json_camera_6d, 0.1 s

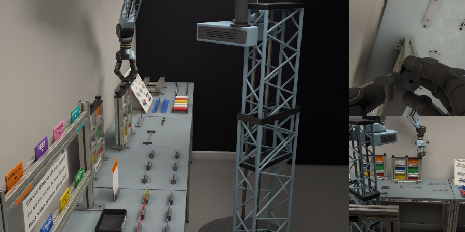R -278 -215 2539, 0 96 28, 96 -8 26, 23, tips 0 -18 174, 30 4 173, 0 29 180, -30 4 173. Base. Camera 1621, 1 -96 -28
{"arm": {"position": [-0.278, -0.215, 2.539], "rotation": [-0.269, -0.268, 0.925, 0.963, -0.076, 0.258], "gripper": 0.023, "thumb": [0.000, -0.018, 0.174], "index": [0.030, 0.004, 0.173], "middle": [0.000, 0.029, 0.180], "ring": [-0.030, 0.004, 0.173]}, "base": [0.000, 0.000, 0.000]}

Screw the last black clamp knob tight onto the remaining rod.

{"arm": {"position": [-0.278, -0.215, 2.539], "rotation": [-0.269, -0.268, 0.925, 0.963, -0.077, 0.258], "gripper": 0.008, "thumb": [0.000, 0.001, 0.166], "index": [0.030, 0.006, 0.174], "middle": [0.000, -0.001, 0.170], "ring": [-0.030, 0.006, 0.174]}, "base": [0.000, 0.000, 0.000]}
